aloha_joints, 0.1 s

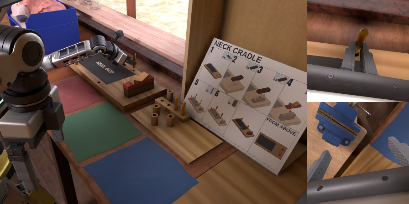R joints 140 46 -101 117 -48 98 -109, 302 -159 1155, 0 0 -100, 0 100 0, 110. L joints 143 128 -126 114 -145 67 30, 340 643 964, 56 56 -61, 65 -76 -10, 11. Torso joints 390. Base. Camera 520 -501 1517, -6 83 -56, 100 8 1
[2.497, 2.240, -2.192, 1.983, -2.531, 1.162, 0.516, 0.10, 2.444, 0.798, -1.755, 2.039, -0.830, 1.707, -1.906, 1.00, 0.390, 0.000, 0.000, 0.000]

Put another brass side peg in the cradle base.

[2.512, 2.251, -2.205, 1.989, -2.551, 1.165, 0.610, 0.00, 2.445, 0.798, -1.754, 2.038, -0.829, 1.708, -1.907, 1.00, 0.390, 0.000, 0.000, 0.000]
